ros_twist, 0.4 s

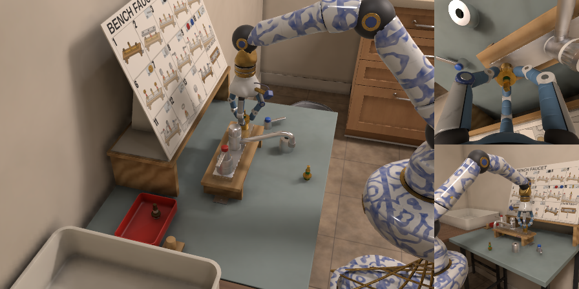R 582 -149 115, 0 2 -100, 92 40 1, 30, tips 0 -23 146, 20 11 146, -20 12 146. Base. Camera 463 953 871, 14 -78 -61, -99 -17 -2

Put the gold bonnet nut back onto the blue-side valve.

twist: {linear: {x: -0.002, y: -0.001, z: -0.001}, angular: {x: 0.00, y: 0.03, z: -2.07}}
gripper: {position: 0.015}
thumb: {thumb_x: 0.000, thumb_y: 0.000, thumb_z: 0.000}
index: {index_x: 0.000, index_y: 0.000, index_z: 0.000}
middle: {middle_x: 0.000, middle_y: 0.000, middle_z: 0.000}
cmd_vel: {linear: {x: 0.000, y: 0.000}, angular: {z: 0.000}}
